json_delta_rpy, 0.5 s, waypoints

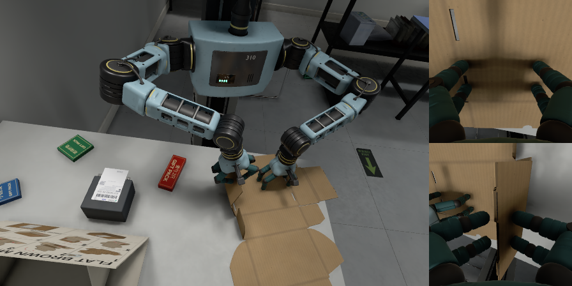R 460 -69 122, 0 26 -97, 2 -97 -26, 23, tips 19 -19 109, 19 20 109, -19 20 109, -19 -20 109. L 433 106 16, 1 0 -100, 2 -100 0, 83, tips 18 50 131, 19 -50 131, -19 -51 131, -19 54 131. Base. Camera 854 -293 770, -62 21 -75, 20 97 11

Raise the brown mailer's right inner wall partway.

{"right": {"position": {"x": -2.8, "y": -12.5, "z": 43.8}, "rotation": {"roll": -6.1, "pitch": 0.0, "yaw": -0.1}, "grip": 0.20, "thumb": {"thumb_x": 0.0, "thumb_y": -0.5, "thumb_z": 0.3}, "index": {"index_x": 0.0, "index_y": -0.4, "index_z": -0.4}, "middle": {"middle_x": 0.0, "middle_y": -1.1, "middle_z": -0.6}, "ring": {"ring_x": 0.0, "ring_y": -0.2, "ring_z": 0.1}}, "left": {"position": {"x": 0.3, "y": 0.9, "z": -12.3}, "rotation": {"roll": 0.1, "pitch": 0.7, "yaw": -0.3}, "grip": 0.73, "thumb": {"thumb_x": 0.3, "thumb_y": -0.4, "thumb_z": 0.1}, "index": {"index_x": 0.0, "index_y": 1.6, "index_z": 0.8}, "middle": {"middle_x": 0.0, "middle_y": 4.8, "middle_z": 0.4}, "ring": {"ring_x": 0.0, "ring_y": -5.4, "ring_z": -0.1}}, "base": {"forward": 0.0, "left": 0.1, "turn_left": 0.0}}
